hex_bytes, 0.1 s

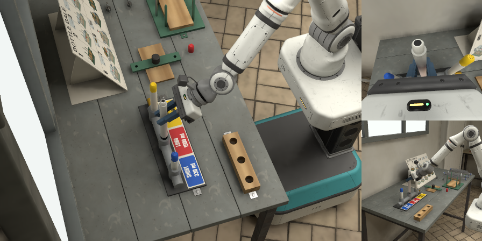R -38 1436 904, -78 59 -19, -23 -1 97, 20. Base. Camera 1617, 1 85 53, 100 -1 0

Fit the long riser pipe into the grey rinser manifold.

7FD7FE804800800800FFF800800800
